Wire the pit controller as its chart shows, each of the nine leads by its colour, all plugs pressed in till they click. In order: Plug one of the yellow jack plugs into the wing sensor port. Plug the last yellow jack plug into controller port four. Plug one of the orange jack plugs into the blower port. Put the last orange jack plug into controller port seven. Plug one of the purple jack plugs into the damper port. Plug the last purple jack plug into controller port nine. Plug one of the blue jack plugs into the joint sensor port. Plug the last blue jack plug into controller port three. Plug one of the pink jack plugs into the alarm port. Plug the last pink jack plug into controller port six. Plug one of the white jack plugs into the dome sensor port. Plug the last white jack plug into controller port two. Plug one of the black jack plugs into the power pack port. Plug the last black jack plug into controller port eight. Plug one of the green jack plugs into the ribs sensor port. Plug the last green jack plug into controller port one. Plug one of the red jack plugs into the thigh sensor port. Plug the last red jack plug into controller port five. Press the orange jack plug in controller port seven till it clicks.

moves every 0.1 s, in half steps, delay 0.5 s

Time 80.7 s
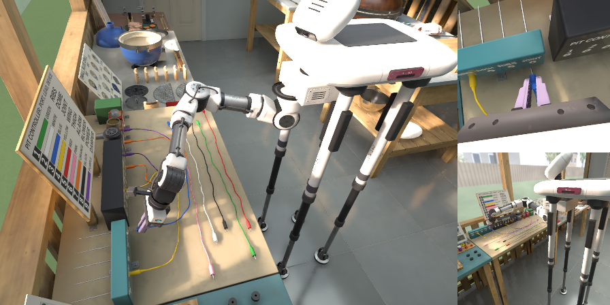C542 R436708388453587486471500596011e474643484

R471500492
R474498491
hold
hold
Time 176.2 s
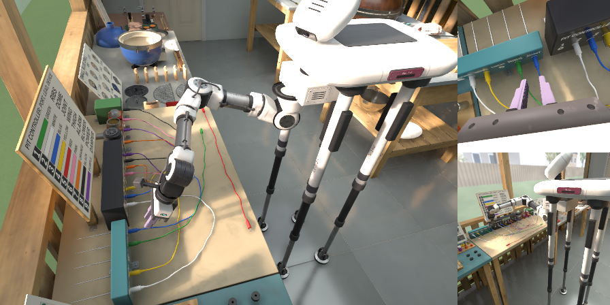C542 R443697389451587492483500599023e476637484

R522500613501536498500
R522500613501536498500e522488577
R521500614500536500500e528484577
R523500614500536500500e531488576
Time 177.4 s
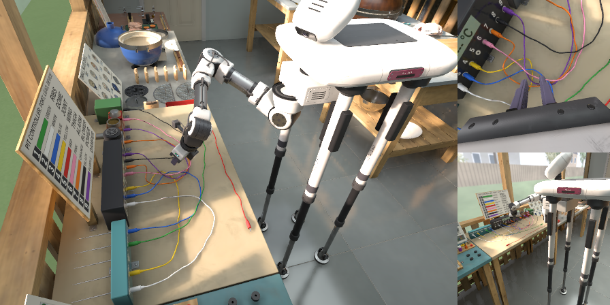C542 R456697460459587527555500584023e486631533

R524504610502534501500e572500564
R523506609500534500500e576504562
R525516605501534498500e572506554
R523524601501532498500e569510545
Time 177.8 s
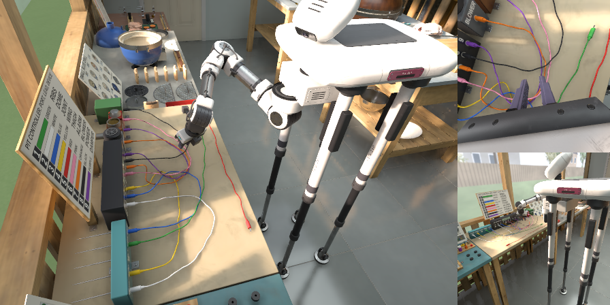C542 R461697483467587536574500568023e498629549

R523534593500530500500
R520540583500528500500
R515538564502522501500
R510530544502514501500
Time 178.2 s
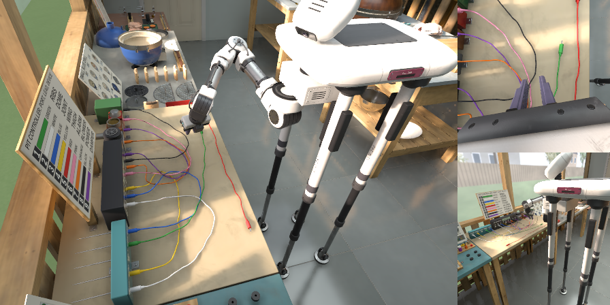C542 R466697503475587543587501550023e513630563

R505518522500508500500
R501506508
hold
R500500500
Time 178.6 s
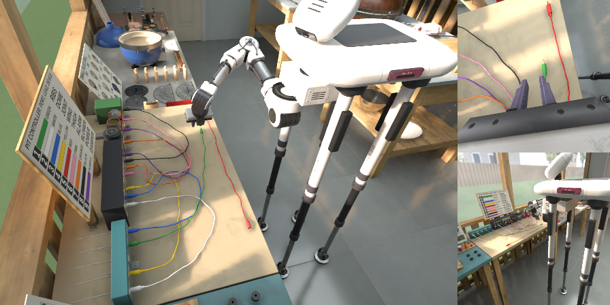C542 R471704526487587548596500526023e526633572

R502502501
R511516506500502500500
R518532509500504500500e506508505
R518538509
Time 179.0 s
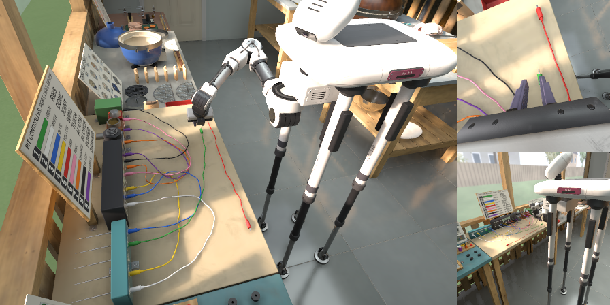C542 R472709532490587549598500519023e529636575

R511536506
R504534501
R501530498
R498518499
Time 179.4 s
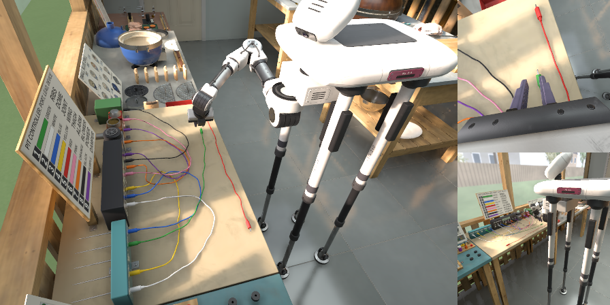C542 R473711533491587549598500518023e530636575

R500506500
hold
hold
R500500500500500500477
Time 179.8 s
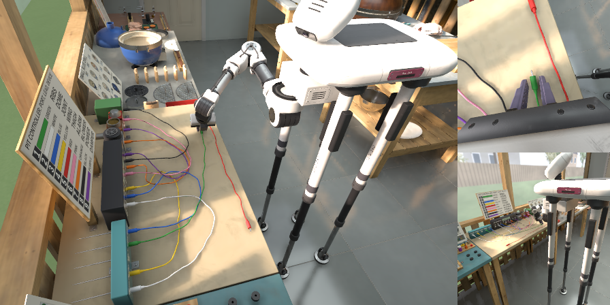C542 R475718534491587549598500518023e530639576

hold
hold
hold
hold
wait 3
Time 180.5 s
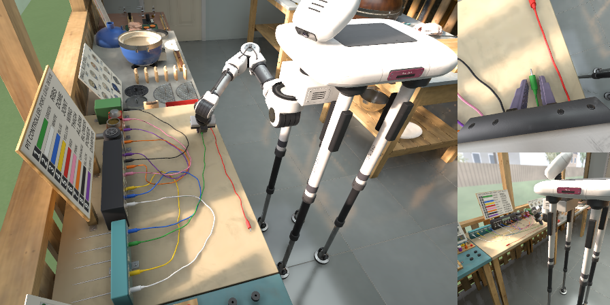C542 R475720534491587549598500518023e529641576

R498488499
R498466493500498500500
R494448488500494500500e503468490
R492438481501492498500e500462487
R485438467501486498500e490466484
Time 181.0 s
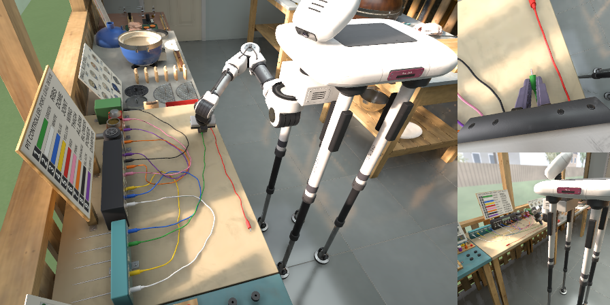C542 R475720534491587549598500518011e529641576

R478444451500480500500e475472480
R470458435502472501500e457478473
R465472420500466500500e442486466
R462480410500464500500
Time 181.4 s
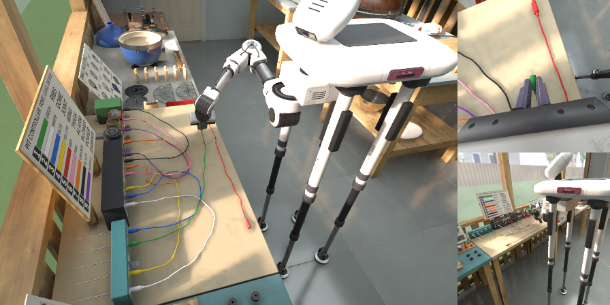C542 R475712532490587549598500520011e530638575

R461482409500462500500
R462484410500462500500
R462486410499462502500e444496457
R463488409499462502500e445496453
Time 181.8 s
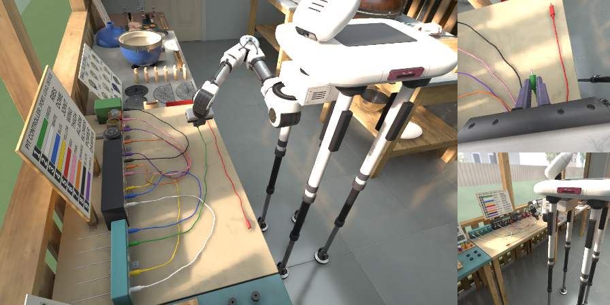C542 R470701521482586547593500536011e525631571

R462490407500462500500e445500453
R462494407498462499500e448504450
R463498409498462499500
R465498407499462502500e447528454
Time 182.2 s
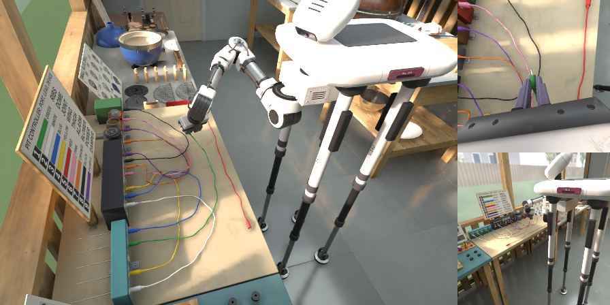C542 R462698502470586541580499560011e512630562

R463498406499462502500e444546455
R462500407500462500500
R463500409500462500500
R465500407499462502500
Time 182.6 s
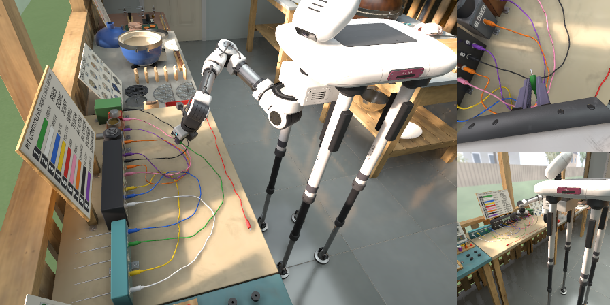C542 R454696482461587531561499579011e500630552

R466500405499462502500e468510448
R466502405500462500500e470508448
R466502405500462500500e472512449
R466506408499462502500e475516449
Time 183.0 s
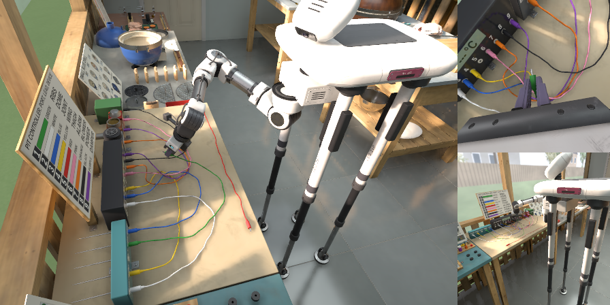C542 R446696463454587519537499593011e489637542

R468510412499464502500e476518450
R470518416498466499500e478524451
R473524419498466499500e479526452
R474528430499470502500
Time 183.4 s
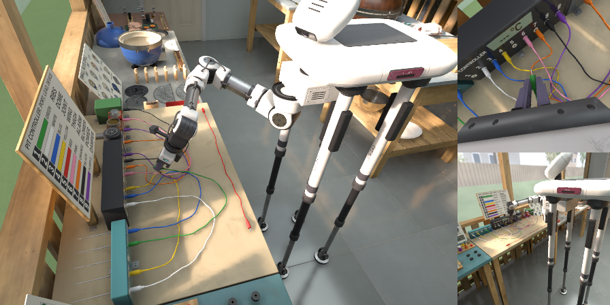C542 R439696443451587506511499599011e482639530

R480524445499478502500
R488516464499486502500
R494508485
hold
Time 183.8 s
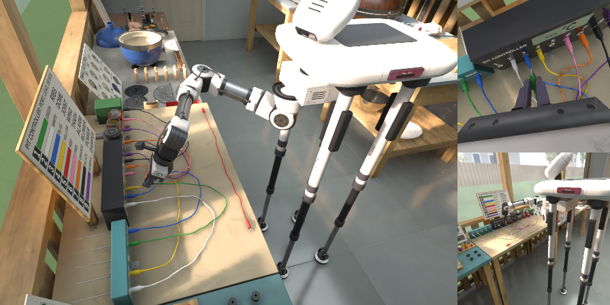C542 R433699425451587493485500599011e477643519

hold
hold
R503504487
R506512474
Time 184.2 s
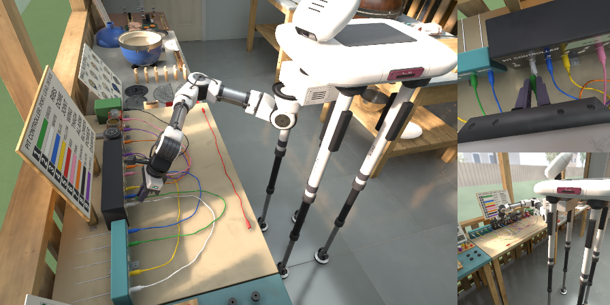C542 R429703414452587486471500596011e474648512

R505520465
R501524464e494508467
R498524470
R494520479
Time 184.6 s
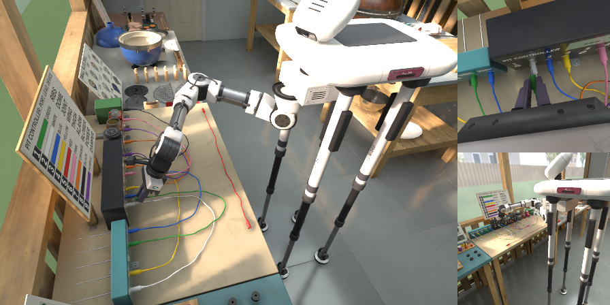C542 R429703414452587486471500596011e474648512

R486514489
R478504492
R475500493
R474500491
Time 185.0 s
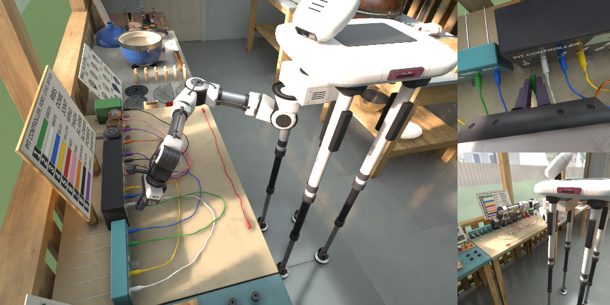C542 R430707408452587486471500596011e473650505

R471500492
R471500492
R475500493
R481500495497498503500
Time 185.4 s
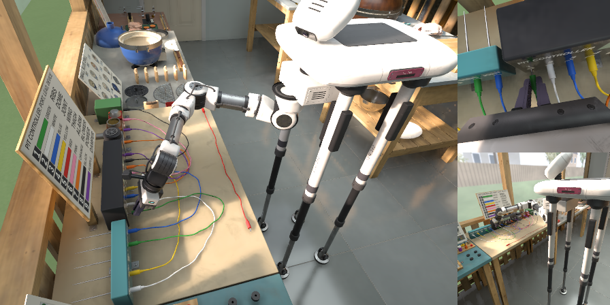C542 R427710405452587486471500596011e472652502

hold
hold
R494500498497500503500e502490504
R503498503499500502500e502488507
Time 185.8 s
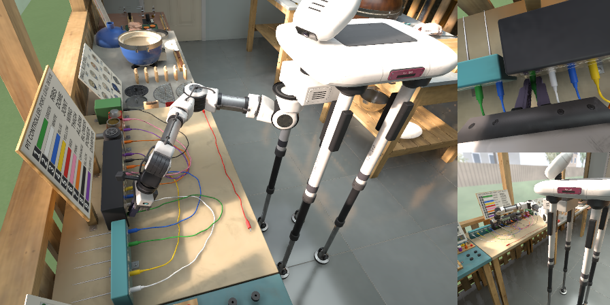C542 R424710404454588487471499596011e472653499

R504498501e501498506
R504498501e500500503
hold
hold
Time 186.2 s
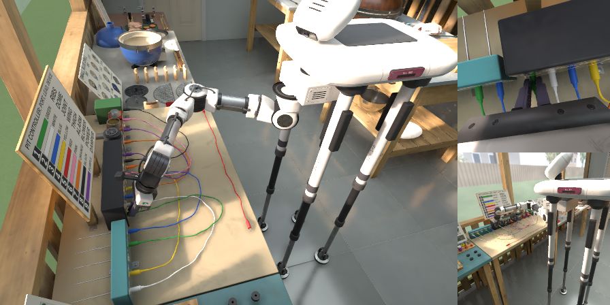C542 R424710404455588487471500596011e472653499

R504498501501500498512
hold
hold
hold
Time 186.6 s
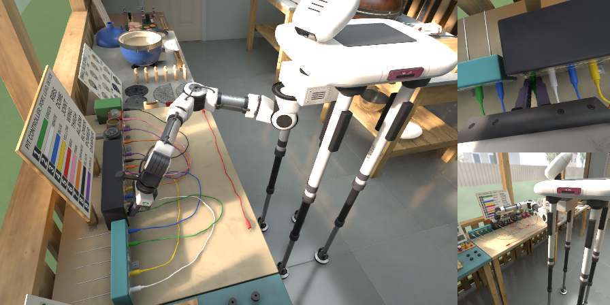C542 R424710404454588486471500596011e472652500

hold
hold
R502498501
R512482504
R525460507500498500500
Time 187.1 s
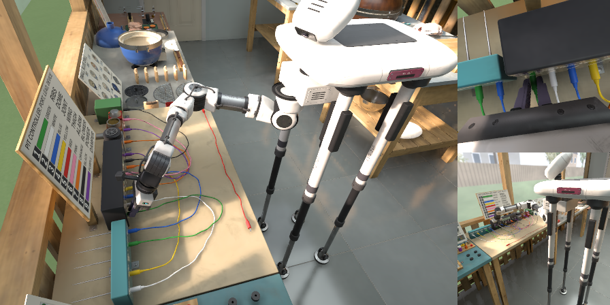C542 R424710404454588487471500596021e472652500

R541444510500494500500
R556442510500490500500e509466528
R569460504500480500500e509472533
R575482499500468500500e508486535
R575496496500462500500e506498533
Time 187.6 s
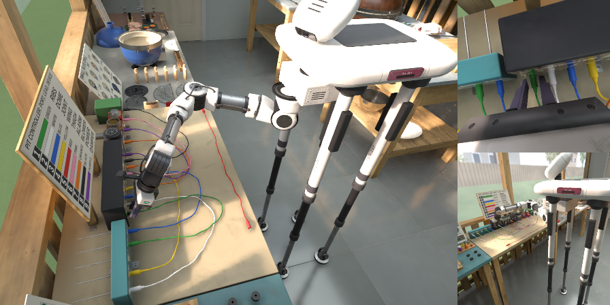C542 R425708404454588487471500596023e472651500

R573498495500462500500e505502532
R576500495500462500500e504504529
R578500493500462500500e504506524
R576500495500464500500e504506524
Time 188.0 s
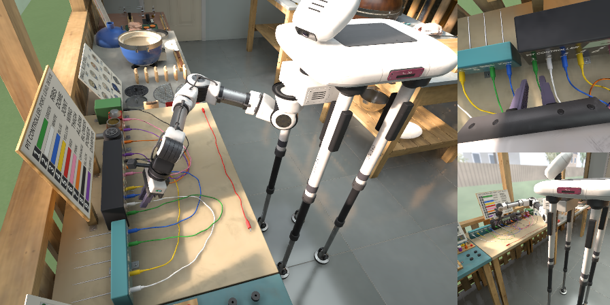C542 R436698406455588483463500593023e474645506

R575500496498464499500e504508521
R575500496498462499500e504508521
R576500495500462500500
R576500495500462500500
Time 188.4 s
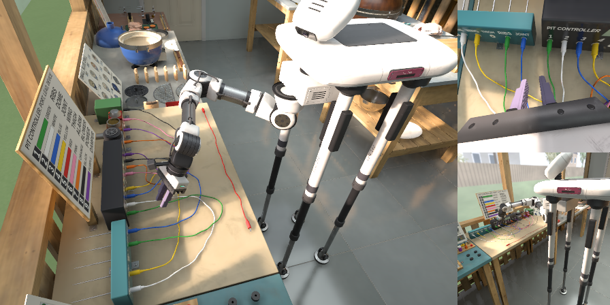C542 R450697405460588473442500582023e475645513

R578500496500462500500
R577500498500462500500e499510507
R577500498498462499500e501506506
R577500498498462499500
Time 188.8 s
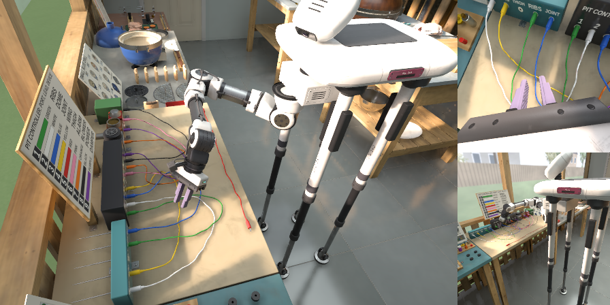C542 R468697404470587461421500561023e476646517

R578502499500462500500
R578506496500462500500
R577512498500464500500
R575520499498464499500e494518488
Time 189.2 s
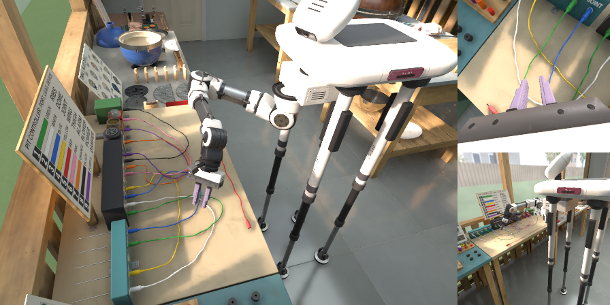C542 R484697404481587455407499537023e476649519

R572528500498464499500
R571536498500466500500
R568540499500468500500
R554534500500474500500
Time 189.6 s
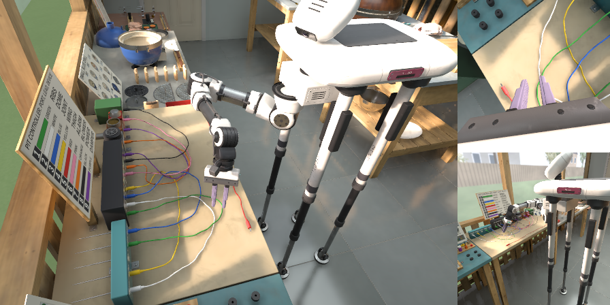C542 R498697403493587451401499514023e475651518

R540526502498480499500
R522516502
R507506501501496498500
hold
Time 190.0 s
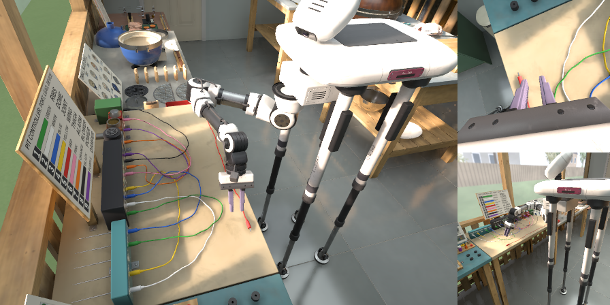C542 R513702403506587450401500488023e474656514

R500500500500500500500
R500500500
hold
R500502497e500494497
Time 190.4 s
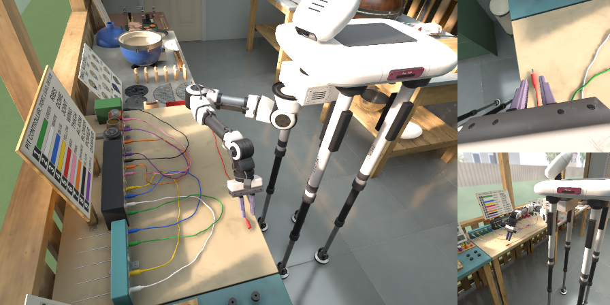C542 R524709403515586452404500470023e473660511

R503518493500502500500e498502490
R506534487500506500500e496512479
R504538488e497518482
R502534494e499516489
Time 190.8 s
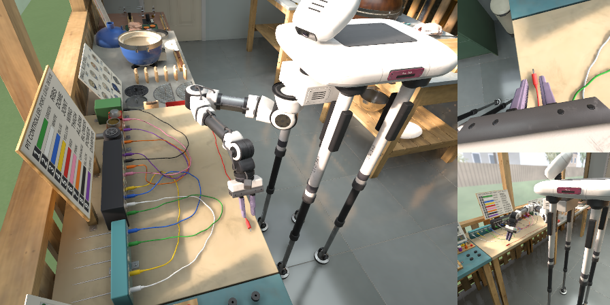C542 R524709403515587452405500470023e473660511

R501530498e498514496
R500528500
R500518500
hold
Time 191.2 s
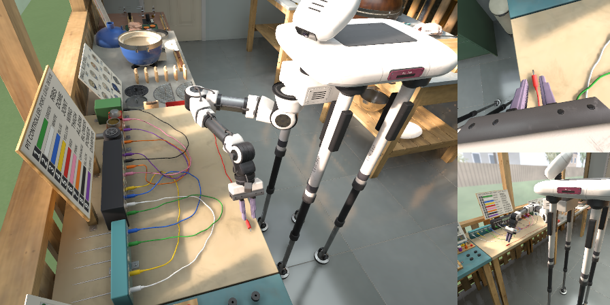C542 R525712402514587452404500471023e472661509

R500500500
hold
hold
hold
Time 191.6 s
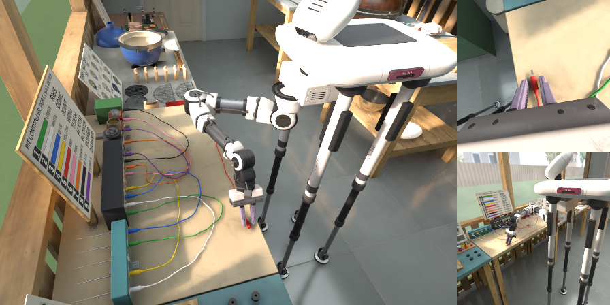C542 R525720401514587452404500473023e472664507

R499500502
R499500504500500500477
hold
hold
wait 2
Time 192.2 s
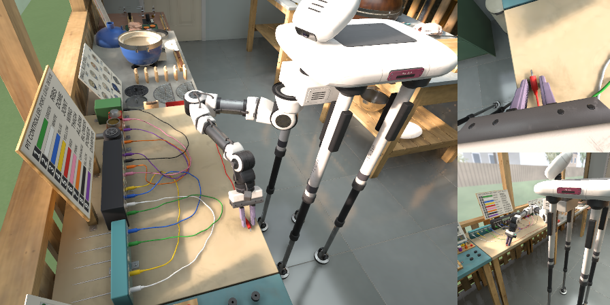C542 R525720401513587452404500473023e472665507

hold
R498496499
R494478498500504500500
R490458497500506500500
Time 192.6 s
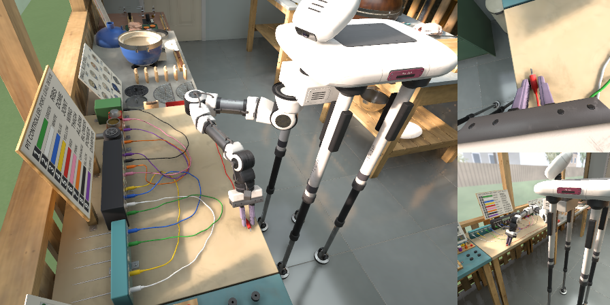C542 R525720401513587452404500473013e472665508

R485442496500508500500
R478436492500510500500e503460500
R466436488500518500500e504454498
R454444483500524500500
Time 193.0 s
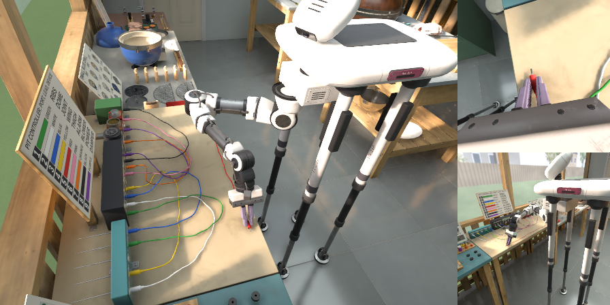C542 R525720401513587452404500473011e472665508

R441460478500530500500
R432472476500536500500
R428480475500538500500
R428482475500538500500e503474484
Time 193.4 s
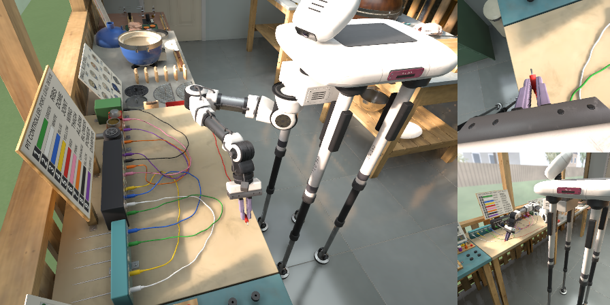C542 R522709400511587451402500478011e472659508

R428484475500538500500e502474481
R428486475499538502500e502478478
R429490476499538502500e500484477
R428494478500538500500e500486474
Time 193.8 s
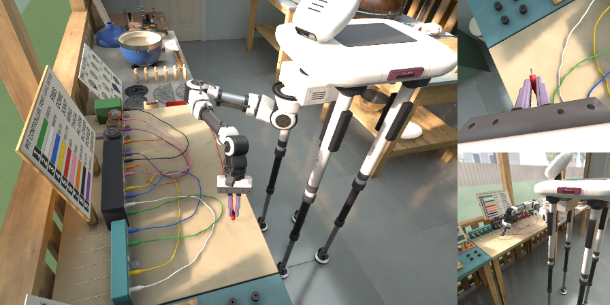C542 R510700396501587450400500499011e473653508

R428498478500538500500e500486474
R428500478500538500500
R429500476499538502500
R429500476500538503500
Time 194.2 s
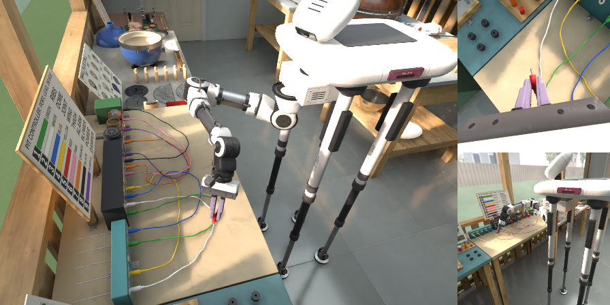C542 R493696390485587452405500530011e473648504

R430500479502538501500e502490460
R430500479500538500500e503490461
R430504479500538500500e503494458
R432508479500536500500e502502456
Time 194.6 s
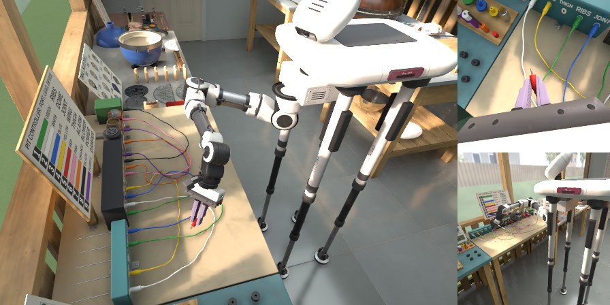C542 R478696385473587458416501555011e473646499

R435514481499534502500e502506456
R440518482499532502500e503512458
R441522483500532500500e504512457
R445524482500530500500e505514455
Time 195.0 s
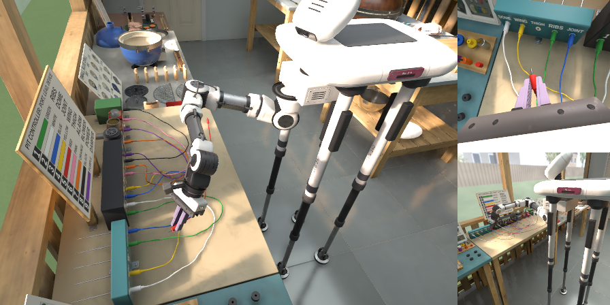C542 R466696381464587466432500573011e473645490

R454522486502526501500e506512461
R468518489500518503500e505510468
R481510495499510502500
hold
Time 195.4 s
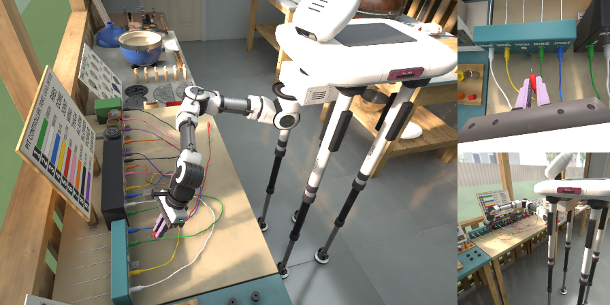C542 R452698377456587476452500588011e474646481

hold
hold
R503506487
R504512473
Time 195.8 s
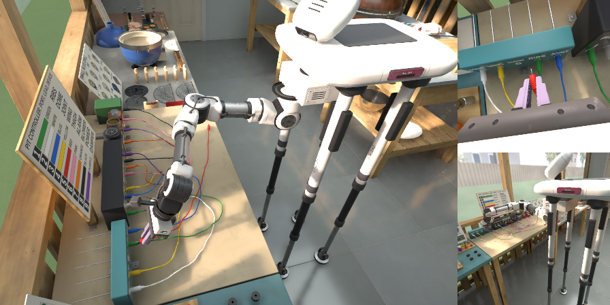C542 R442703374452587485469500595011e475648473

R503518464
R501522464
R497524472
R492524481
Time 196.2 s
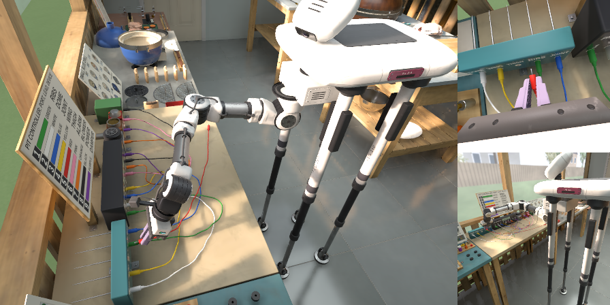C542 R441703374452586485471500596011e475649473

R485514490
R478506492
R475500493e504496488
R475500493e504496488
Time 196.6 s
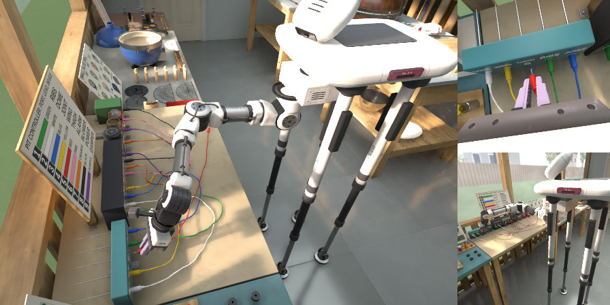C542 R442707367452586485471500596011e477652466

R472498490
R471500492
R474500491
hold
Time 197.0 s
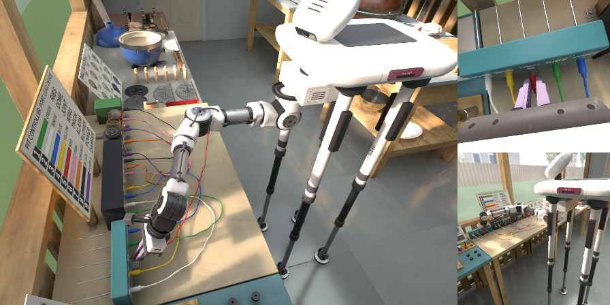C542 R438710364452587485471500596011e478654463

hold
R494498498497498503500
R503498500499498502500
R504498501
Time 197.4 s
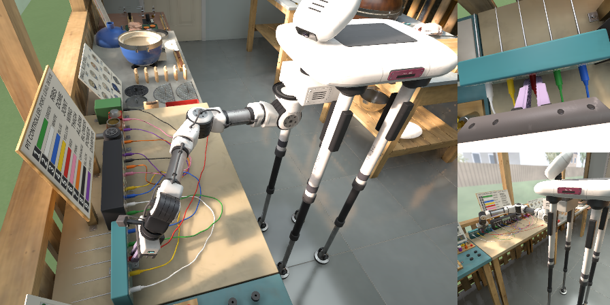C542 R435710363454588486471500596011e479654460

R504498501
hold
hold
R504498501501500498512
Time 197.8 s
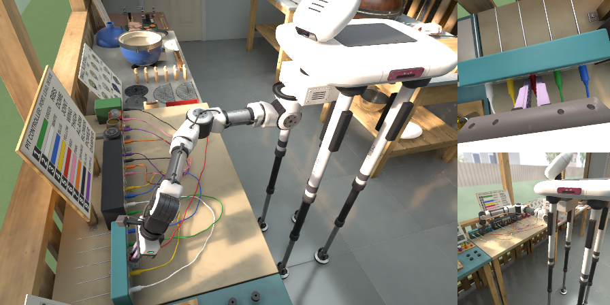C542 R435710363454588486471500596011e479655460

hold
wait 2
R506490502
R517472504
R530452514499502502500
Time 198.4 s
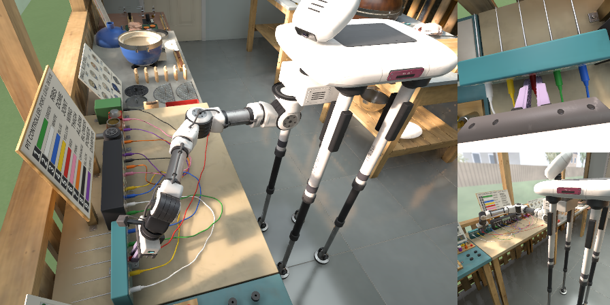C542 R435710364453587486471500596011e478655461

R539442529500506500500e496458530
R538448554500516500500
R533470583500526500500
R527490604500534500500e486476571
